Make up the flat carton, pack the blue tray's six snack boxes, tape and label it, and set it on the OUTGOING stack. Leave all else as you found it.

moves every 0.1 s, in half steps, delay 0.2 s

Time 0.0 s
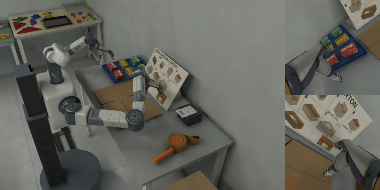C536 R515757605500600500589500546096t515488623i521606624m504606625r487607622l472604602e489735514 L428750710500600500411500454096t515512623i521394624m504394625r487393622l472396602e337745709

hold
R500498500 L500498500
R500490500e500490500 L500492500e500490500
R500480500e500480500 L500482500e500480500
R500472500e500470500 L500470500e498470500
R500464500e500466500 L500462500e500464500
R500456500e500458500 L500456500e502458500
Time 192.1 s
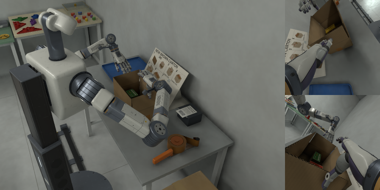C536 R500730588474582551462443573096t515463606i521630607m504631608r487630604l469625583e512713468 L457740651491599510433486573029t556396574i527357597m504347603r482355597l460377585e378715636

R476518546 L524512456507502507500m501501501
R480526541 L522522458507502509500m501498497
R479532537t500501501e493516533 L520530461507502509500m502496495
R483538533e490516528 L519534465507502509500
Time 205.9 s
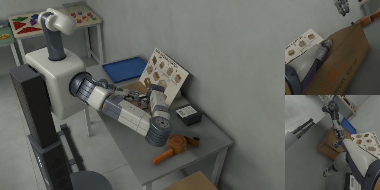C536 R503744544503600502456499590093t515492624i524599625m506601625r490541567l479539560e513685442 L479771594544589490411545509030t556396574i527357598m504346602r482355597l460377585e355744601

R596572427526518458500t500511500i500488500m500488500 Lm501506506
R586562408524508454500t500512500i500489500m500488500 Li501504505l502505505
R574552398521500452500t500512500i500495500m500488500 Li501504504
R550536402516494457500t500504500i500495500m500495500 Lm501506506
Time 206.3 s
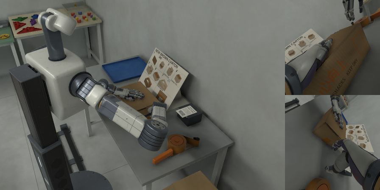C536 R522757530532593517466495594061t515508625i524582625m506585625r490540566l479539560e506676429 L479771594544589490411545509029t556396574i527357598m504347602r482355597l460378585e355744601

R528520419511488468500t500503500m500496500 Li501504504l502505506
R516512433508486475500t500499500i500499500m500499500
R515512435509486476500t501512499i499495499m500493499r500500498l500500499 Lr501508508
R502504417508478475500t500505500i500497500m500497500r500500499l501500500
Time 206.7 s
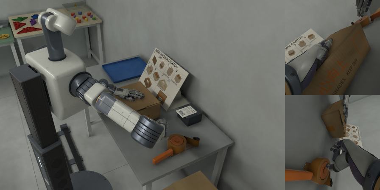C536 R530762513552580528458495591050t515513625i524578626m506579625r490540566l479539560e501665423 L479771594544589490411545509029t556396574i527357597m504347602r482355597l460377585e355744601

R484494389510466470500t501515498i499492499m500492499r500500498l500500498e487432496 Li501503504l501505505
R475490403507468477500t499496500i500502500m500503500r500500501l500500501
R487494453502482490500l500500501
Rm500505501 Li501503503
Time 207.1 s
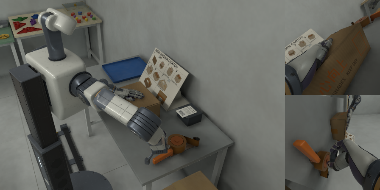C536 R528761494559568544441499581033t516524624i523572625m506573625r490540565l479539558e499653422 L479771594544589490411545509029t555396574i527357597m504347602r482355597l460377585e355744601

R503502504500500500500
hold
Li500503503r501509508
R500510502 Lm501506507
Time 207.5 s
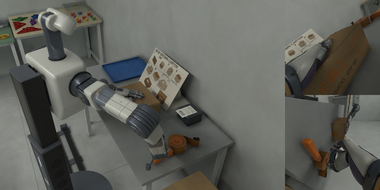C536 R527760493559567546439500579046t515516624i523577625m506578625r490540566l479539560e499653422 L479771594544589490411545510029t555396574i527357597m504347602r482355597l460377585e355744601

R498540498500504500500
R493568495500506500500 Lr502508508
R493578495500506500500 Lr502507508
R496570499498504500500
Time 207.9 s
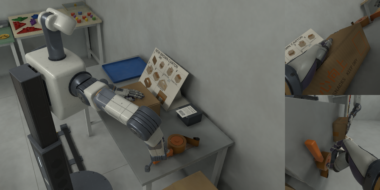C536 R526767492560566544441500581046t515516624i523577625m506578625r490540566l479539560e500659422 L479771594544589490411545510029t555396574i527357597m504346602r482355597l460377585e355744601

R498558500 Lr502508509
R500548500 Lr502509509
R502528500
R502510502
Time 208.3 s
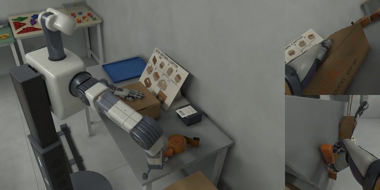C536 R526780491561567543442500582046t515516624i523577625m506578625r490540566l479539560e501670424 L479771594544589490411545509029t555396574i527357597m504346602r482355597l460377585e355744601

hold
Rt500506500i500496500m500495500 Lm501506506
Ll502504505
Ri500496500m500495500 Li500502502r501509509
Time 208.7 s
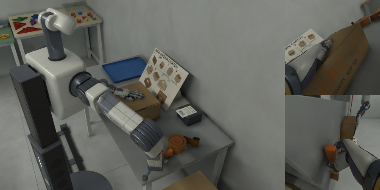C536 R526781491561567543442500582041t515519624i523575625m506575625r490540566l479539560e501671424 L479771594544589490411545509029t555396574i527357597m504346602r482355597l460377585e355744601

Rt500504500i500496500m500495500
Rt500503500i500496500m500495500 Ll501504504
Rt500503500i500496500m500495500 Lt500501501l501505505
Rt500504500i500496500m500495500 Lm501507507l501504504
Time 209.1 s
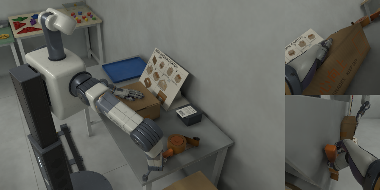C536 R526781492561567543442500582032t515523624i523570625m506569625r490540566l479539560e501671424 L479771594544589490411545509029t555396574i527357597m504346602r482355597l460377585e355744601

Rt500504500i500496500m500495500 Lr502509510
Rt500504500i500496500m500494500 Lt499500501
Rt500504500i500496500m500494500 Lt501501501
Rt500499500i500496500m500494500 Lt499500501r501508509
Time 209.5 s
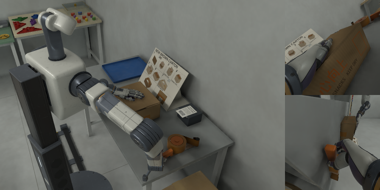C536 R526781492561567543442500582022t515527624i523566625m506563626r490540566l479539560e501671424 L479771594544589490411545509029t555396574i527357597m504347602r482355597l460377585e355744601

Ri500496500m500499499 Lt500500501r501509509
Ri500496500m500500499 Lr501511510
Ri500496500 Lr502512511
Rt500503500i500501500m500498500 Lt501501501r501509509l502504505
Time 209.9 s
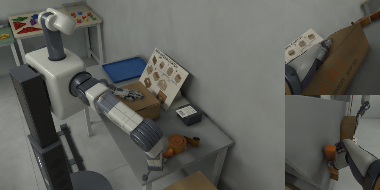C536 R526781492561567543442500582021t515526625i523561625m506561626r490540566l479539560e501671424 L479771594544589490411545509029t556396574i527357597m504347602r482355597l460377585e355744601

Rt502521494i499493497m499490496r500500498l500500498 Lt501501501
Rt504536486i498485494m499483492r500500497 Lt500501501
Rt506543479i497480491m499479488l501500497 Lt500501501l501504504
Rr500500497 Lt500501501l501503504
Ri496479491m499478488r500500497l501501497 Li500501502m501506507
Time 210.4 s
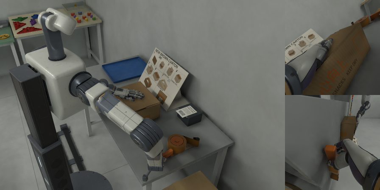C536 R526781491561567543442500582016t515529624i524560625m506560625r490540563l479539558e501671424 L479771594544589490411545509029t555396574i527357597m504347602r482355597l460377585e355744601

Rr500500497 Lt499500501r501510510
Rr500500497l500500498 Ll501504504
Rt505542479r500500497l500500498 Li500501501
Lt500501501
